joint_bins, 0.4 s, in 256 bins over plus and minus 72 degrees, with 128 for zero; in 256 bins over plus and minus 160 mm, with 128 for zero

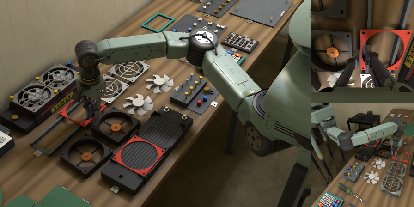R joints 31 99 -88 85 -81 93 -39, 789 121 32, 1 0 -100, 100 6 1, 16. Torso joints 574. Base. Camera 20 813 1025, 43 -59 -68, -80 -60 1

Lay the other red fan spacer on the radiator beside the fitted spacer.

128 128 128 128 128 128 128 0 128 128 128 128
